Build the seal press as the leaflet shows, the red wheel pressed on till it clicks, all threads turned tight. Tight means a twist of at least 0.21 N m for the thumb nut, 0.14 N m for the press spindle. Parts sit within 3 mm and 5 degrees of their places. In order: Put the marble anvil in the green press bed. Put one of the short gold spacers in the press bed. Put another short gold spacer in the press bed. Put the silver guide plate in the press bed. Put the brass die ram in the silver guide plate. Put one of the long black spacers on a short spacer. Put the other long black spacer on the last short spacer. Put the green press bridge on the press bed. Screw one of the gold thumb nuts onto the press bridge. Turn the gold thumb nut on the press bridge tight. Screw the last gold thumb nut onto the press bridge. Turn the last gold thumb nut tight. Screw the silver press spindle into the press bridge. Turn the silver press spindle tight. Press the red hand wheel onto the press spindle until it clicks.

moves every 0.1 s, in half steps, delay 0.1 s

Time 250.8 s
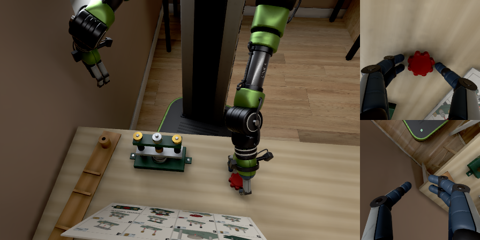C553 R427655410500600501568500427035t500474645i512525646m488525646e466585477 L543695334500600500518500402061t500539646i512461647m488461647e561582413

Lt500495500i500505500m500505500
Lt500495500i500505500m500505500
Lt500495500i500505500m500505500
Lt500495500i500505500m500505500
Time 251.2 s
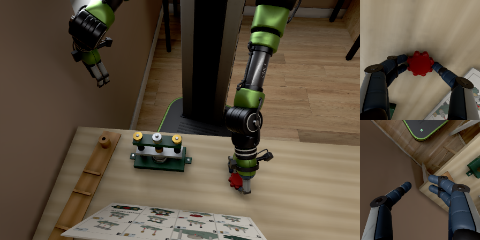C553 R427655409500600501568500427035t500474645i512525646m488525646e466585477 L543695334500600500518500402050t500534646i512467647m488466647e561582412

Lt500499500i500500499m500505500
Lt500495499i500504499m500504499
Lt500484495i500512497m500512497
Lt500474491i500520495m500519495
L500496500t500472490i500522494m500521494
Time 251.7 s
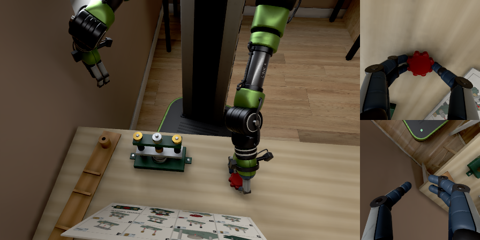C553 R427655409500600501568500427035t500474645i512525646m488525646e466585477 L543695334500600500518500402046t500531645i512468646m488468646e561582412

L498472501t500474491i500523494m500522494
L495442503
L480408510
L463386517500498500500
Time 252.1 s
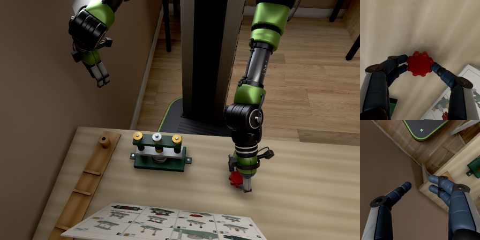C553 R427655409500600501568500427035t500474645i512525646m488525646e466585477 L543690334500600500519500402045t500530644i512468646m488468646e562583416

L440384525
L420394530502496499500
L402410537503496501500
L392424539503494501500
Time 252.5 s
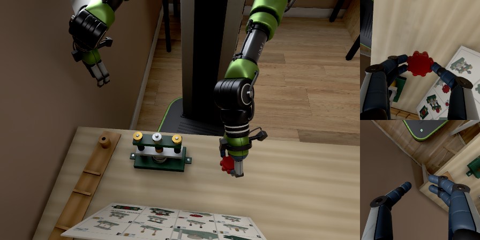C553 R427655410500600501568500427035t500474645i512525646m488525646e466585477 L532671338500600500520500402045t500530644i512468646m488468646e565584427

L384438542501494502500
L378448543501494502500
L376456547503494501500
L376458547503494501500
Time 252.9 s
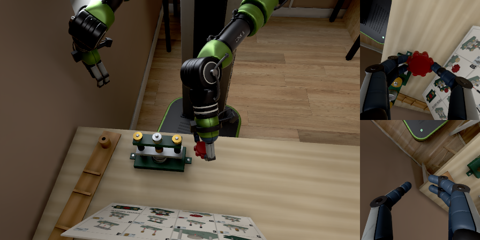C553 R427655409500600501568500427035t500474645i512525646m488525646e466585477 L512660344500600501523501403045t500530644i512468646m488468646e562584427

L376460547503494501500
L377462546501494502500
L387476542501494502500
L404492536
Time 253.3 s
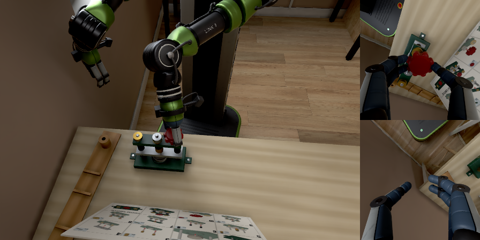C553 R427655409500600501568500427035t500474645i512525646m488525646e466585477 L490654352500600501527501404045t500530644i512468646m488468646e553583422

L440510525503496501500
L473518513
L494516506
hold
